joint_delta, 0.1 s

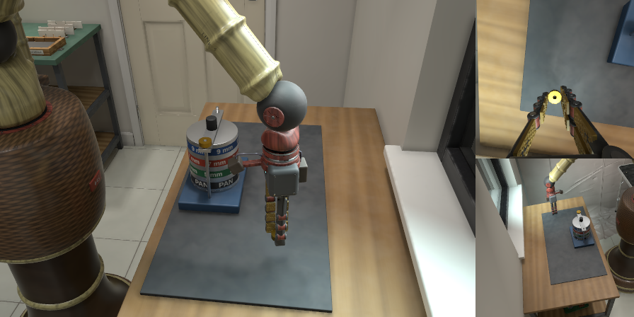R joints 16 39 24 75 0 41 -29, 680 -189 106, 1 0 -100, -22 98 0, 27. Torso joints 295. Base. Camera 696 -813 709, -12 81 -57, 99 13 -3

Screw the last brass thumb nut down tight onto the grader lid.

R474436507552500511301473 B500500500
